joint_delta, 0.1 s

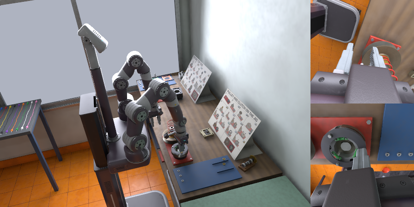R joints -21 14 36 113 1 17 9, 333 -84 95, -1 0 -100, 19 -98 0, 0. L joints 0 -3 34 142 2 7 97, 233 189 130, 1 0 -100, 99 17 1, 39. Torso joints 696. Base. Camera 43 -1240 1188, 12 84 -53, 97 -21 -11

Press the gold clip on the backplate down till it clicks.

R499501499499500501501500 B500500500
